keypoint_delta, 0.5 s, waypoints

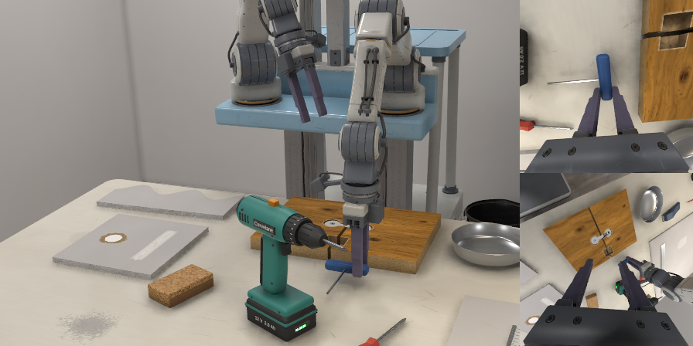R 92 419 1506, 25 91 -34, 53 -43 -73, 50. L 155 641 1236, 0 100 0, 43 0 90, 21. Camera 679, -2 34 94, 100 5 0

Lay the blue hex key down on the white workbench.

R500500500 L500523500491500481508500519
